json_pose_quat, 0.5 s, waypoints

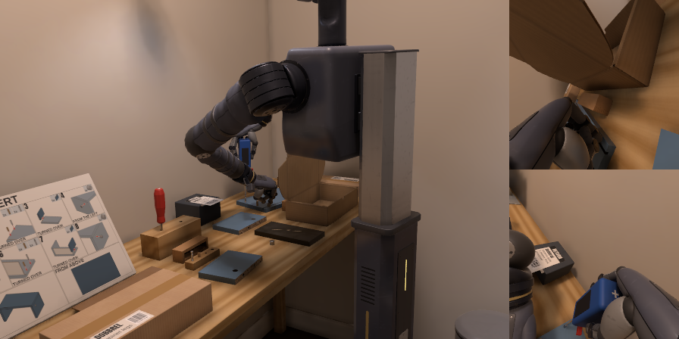R 588 -193 195, -6 12 -99, 78 62 3, 34, tips 5 21 123, 24 68 125, 7 73 125, -10 44 56, -22 41 51. L 479 -202 29, 23 -33 -92, 44 87 -21, 0, tips 21 -44 80, 17 -47 124, 6 -44 74, -10 -41 66, -22 -39 60. Base. Camera -713 1053 569, 69 -69 -23, -71 -70 -4
{"right": {"position": [0.588, -0.193, 0.195], "rotation": [0.055, -0.433, -0.899, -0.042], "gripper": 0.034, "thumb": [0.005, 0.021, 0.123], "index": [0.024, 0.068, 0.125], "middle": [0.007, 0.073, 0.125], "ring": [-0.010, 0.044, 0.056], "little": [-0.022, 0.041, 0.051]}, "left": {"position": [0.479, -0.202, 0.029], "rotation": [0.149, 0.207, 0.957, -0.141], "gripper": 0.000, "thumb": [0.021, -0.044, 0.080], "index": [0.017, -0.047, 0.124], "middle": [0.006, -0.044, 0.074], "ring": [-0.010, -0.041, 0.066], "little": [-0.022, -0.039, 0.060]}, "base": [0.000, 0.000, 0.000]}

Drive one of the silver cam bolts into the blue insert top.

{"right": {"position": [0.589, -0.195, 0.194], "rotation": [0.056, -0.440, -0.895, -0.040], "gripper": 0.020, "thumb": [0.018, 0.062, 0.108], "index": [0.021, 0.050, 0.119], "middle": [0.005, 0.051, 0.117], "ring": [-0.010, 0.043, 0.055], "little": [-0.021, 0.041, 0.051]}, "left": {"position": [0.481, -0.202, 0.025], "rotation": [0.148, 0.208, 0.957, -0.139], "index": [0.015, -0.055, 0.126], "ring": [-0.010, -0.040, 0.066]}}
